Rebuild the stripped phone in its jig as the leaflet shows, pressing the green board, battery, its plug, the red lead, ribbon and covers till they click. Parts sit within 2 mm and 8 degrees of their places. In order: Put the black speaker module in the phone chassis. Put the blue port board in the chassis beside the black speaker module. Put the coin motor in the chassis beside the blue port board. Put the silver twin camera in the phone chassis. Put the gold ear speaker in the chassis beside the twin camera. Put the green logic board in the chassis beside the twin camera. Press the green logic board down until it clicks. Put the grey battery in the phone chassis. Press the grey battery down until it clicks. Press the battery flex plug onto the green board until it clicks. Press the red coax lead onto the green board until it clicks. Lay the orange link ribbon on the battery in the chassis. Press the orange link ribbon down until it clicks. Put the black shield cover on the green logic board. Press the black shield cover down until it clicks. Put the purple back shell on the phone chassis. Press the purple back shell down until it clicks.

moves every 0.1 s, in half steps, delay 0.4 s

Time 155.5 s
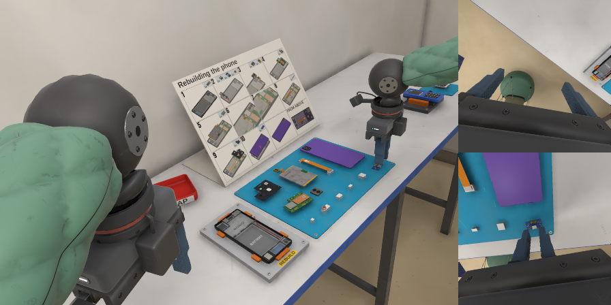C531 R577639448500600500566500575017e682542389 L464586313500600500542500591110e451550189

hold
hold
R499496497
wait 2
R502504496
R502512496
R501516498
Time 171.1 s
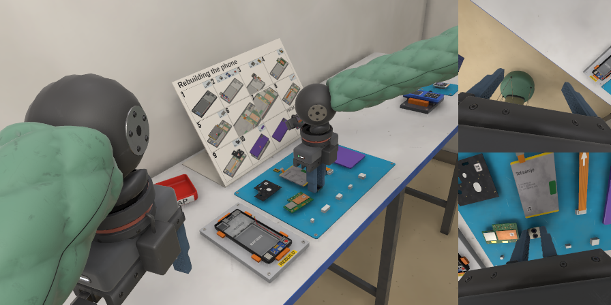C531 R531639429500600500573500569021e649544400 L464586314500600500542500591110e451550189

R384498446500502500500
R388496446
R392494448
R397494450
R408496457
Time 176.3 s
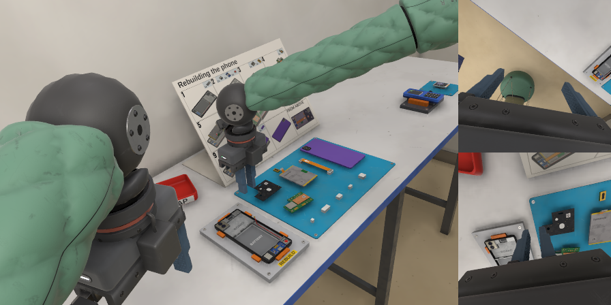C531 R492634430500600500572501570018e609535397 L464586314500600500542500591110e451549189

R532510542
R521522526
R509522510
R504518502
hold
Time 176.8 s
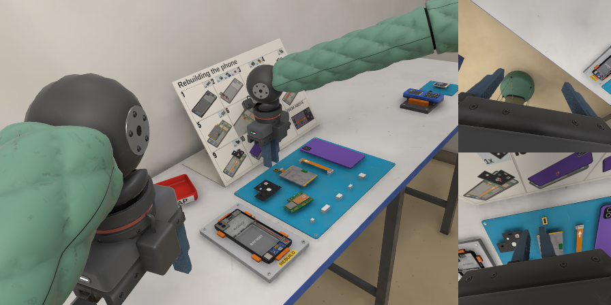C531 R508634453499600500570500571018e620542401 L464586314500600500542500591110e451549189

R503500497
hold
hold
hold
hold
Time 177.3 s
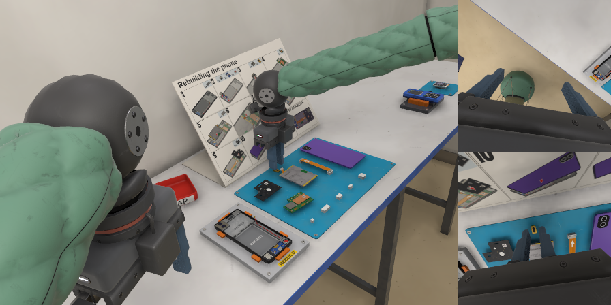C531 R511640457499600500570500571018e621545402 L464586314500600500542500591110e451550189

hold
R500494496
hold
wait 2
R501504498
R499512497
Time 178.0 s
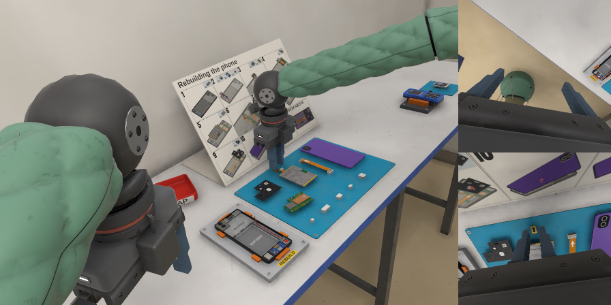C531 R511640457499600500570500571018e621545402 L464586314500600500542500591110e451550189

R500514496500498500500
R500508496
R502502496
hold
R502496496500500500491
hold
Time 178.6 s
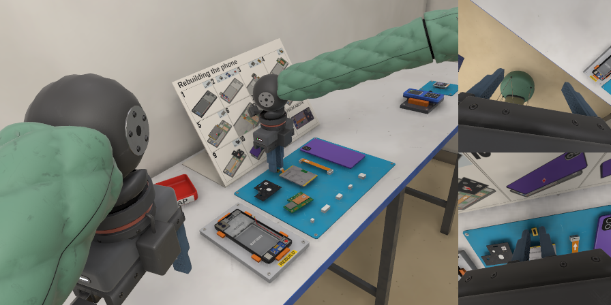C531 R510642457500600500570500571018e620546402 L464586314500600500542500591110e451549189

R501496498
hold
R503496499500500500497
hold
hold
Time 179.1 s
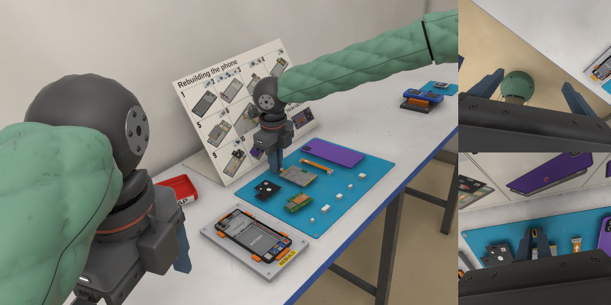C531 R510643456500600500570500572009e619546402 L464586313500600500542500591110e451549189

R502496496
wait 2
R502480496
R500464496
R495448487500492500500
R487444475500480500500
R468458447500454500500
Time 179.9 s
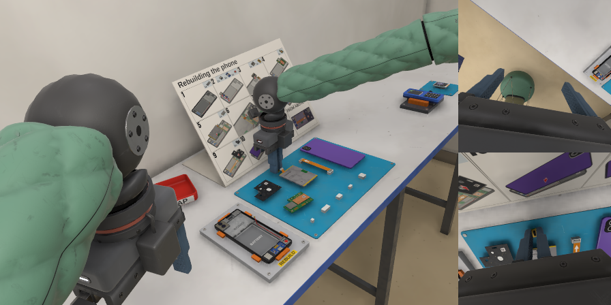C531 R510643457500600500570500572009e619546402 L464586314500600500542500591110e451549189

R450480422501428498500
R438494404501414498500
R436498401500410500500
R437498402499408502500
R438496404499410502500
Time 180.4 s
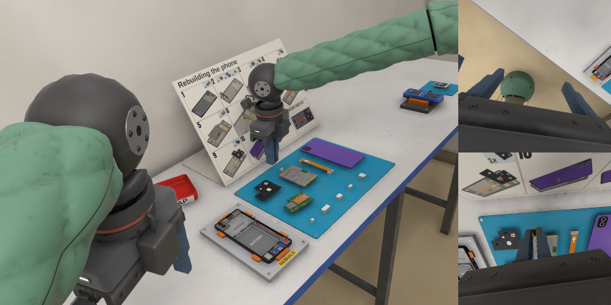C531 R507633452499600500557501582009e620543401 L464586313500600500542500591110e451549188

R441494408500416500500
R446494416500424500500
R457498432500438500500
R466500447499448502500
R479506463499466502500
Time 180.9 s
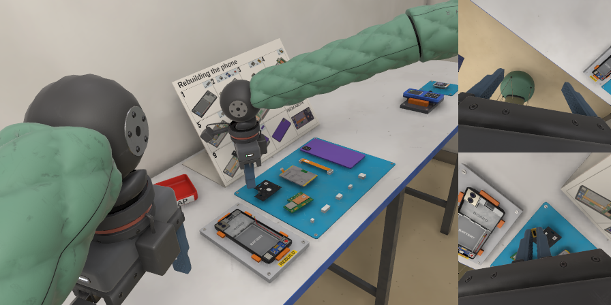C531 R491633428500600500482500598009e611542400 L464586314500600500542500591110e451549189

R487512475500480500500
R493514486500490500500
R499512493
R502506496
hold
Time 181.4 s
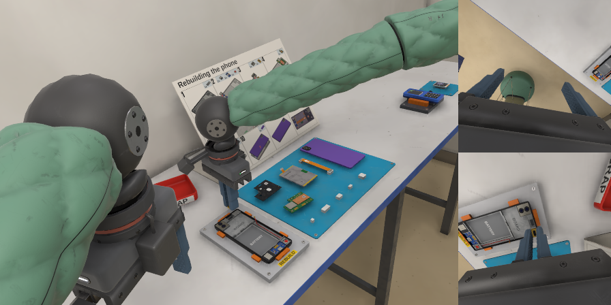C531 R480634412500600500435500576009e602542398 L464586314500600500542500591110e451549189

R501496498
hold
hold
hold
R501498498
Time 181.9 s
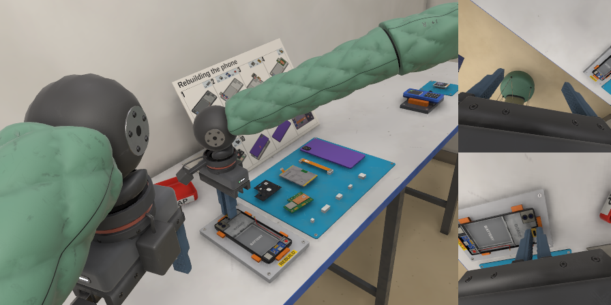C531 R479637410500600500432500573009e600543398 L464586313500600500542500591110e451549189

R501500498
R501502498
R502504496
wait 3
R503496499500500500505
hold
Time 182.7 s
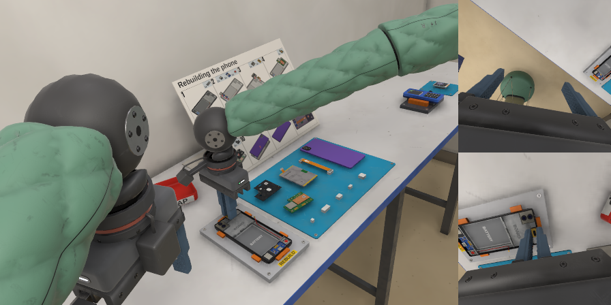C531 R479639410500600500432500573009e600544399 L464586314500600500542500591110e451549189

hold
hold
hold
hold
R505478498
R513466499502508501500
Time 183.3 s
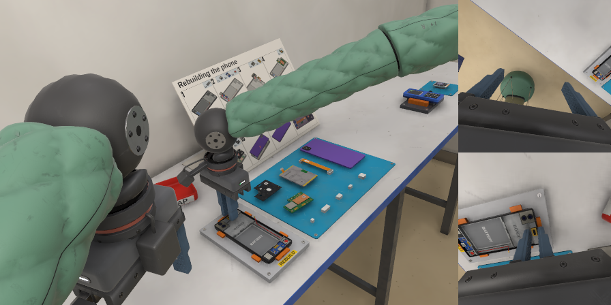C531 R479639410500600500432500573014e600544399 L464586314500600500542500591110e451549189

R533466505502536501500
R553480509500568500540
R568490514500588500540
R576494515500598500540
R581496515500602500524
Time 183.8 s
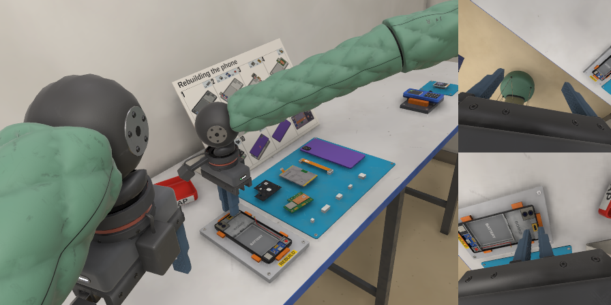C531 R481635411499600500435499576014e602542399 L464586314500600500542500591110e451549189

R583496515498602499500
R578496516498598499500
R576496515498596499500
R565496510501582498500
R556498511501572498500
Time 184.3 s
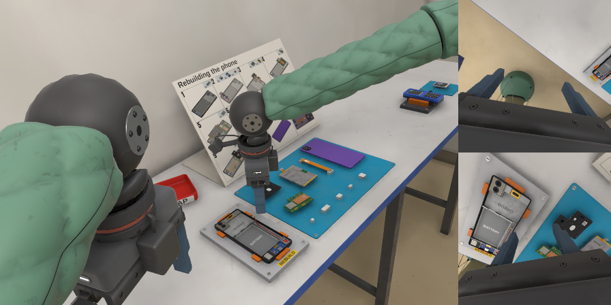C531 R499634415499600501511500599065e618539399 L464586314500600500542500591110e451549189

R541502506501554498500
R529508504500536500500e500500500
R517514501500518500500e488502502
R509514499
hold
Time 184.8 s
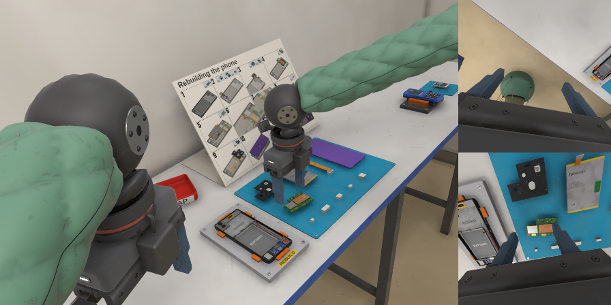C531 R515634419500600500575500566065e634537399 L464586313500600500542500591110e451550189

R503500499
hold
hold
R502504496
R502512496
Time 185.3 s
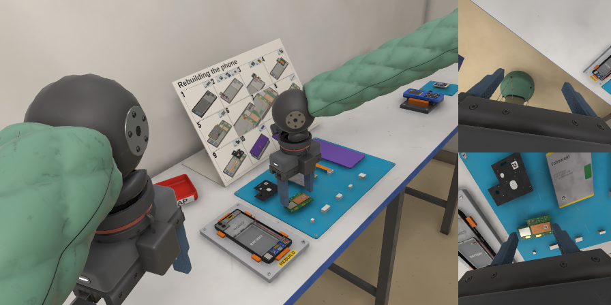C531 R518638419500600500582500557065e636537399 L464586314500600500542500591110e451550189

R502514496
R501508498
R501504498
hold
hold
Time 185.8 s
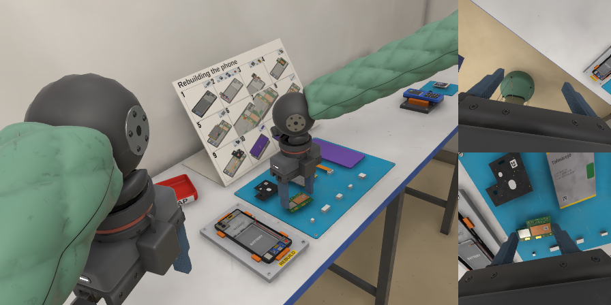C531 R518640419500600500582500557065e636538399 L464586313500600500542500591110e451550189

R502496496500500500495
hold
hold
hold
hold
R501496498500500500497
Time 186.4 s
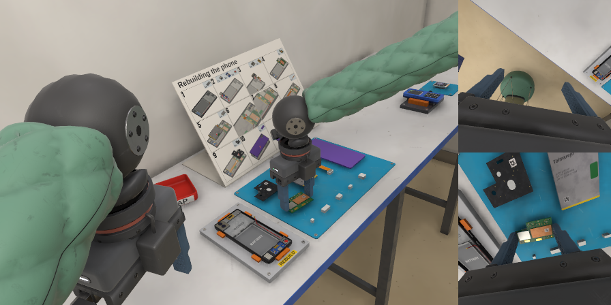C531 R518641419500600500582500557065e635538399 L464586313500600500542500591110e451550189

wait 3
R502480496
R500464496
R479452487500498500500
R456454477500494500500
R421466462500490500500
R400486453500488500500
